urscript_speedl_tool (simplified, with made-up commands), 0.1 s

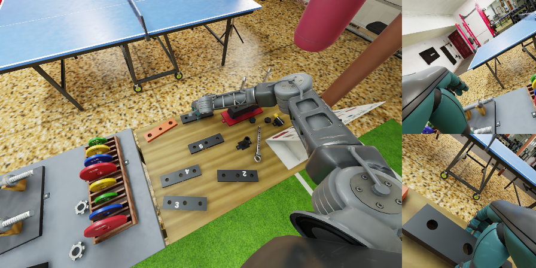R -25 733 558, 1 100 0, -36 1 93, 50, tips 15 13 125, 23 78 125, 6 78 125, -10 41 58. L -481 393 -69, -27 92 28, 65 39 -65, 96, tips 15 12 123, 21 -106 124, 4 -106 125, -13 -107 122. Base. Head -45 60. Camera 759, 0 87 50, 100 0 0

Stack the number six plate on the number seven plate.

right: speedl(in_tool([-0.043, -0.012, -0.243, 0.01, 0.03, -0.04]), a=5)
right: rq_move(162)
right: set_thumb([0.000, 0.000, 0.000])
right: set_index([0.000, 0.000, 0.000])
right: set_middle([0.000, 0.000, 0.000])
right: set_ring([0.000, 0.000, 0.000])
left: speedl(in_tool([0.000, 0.000, 0.000, 0.00, 0.00, 0.00]), a=5)
left: rq_move(0)
left: set_thumb([0.000, 0.000, 0.000])
left: set_index([0.000, 0.000, 0.000])
left: set_middle([0.000, 0.000, 0.000])
left: set_ring([0.000, 0.000, 0.000])
set_base([0.000, 0.000, 0.00])
set_head([0.00, 0.00])
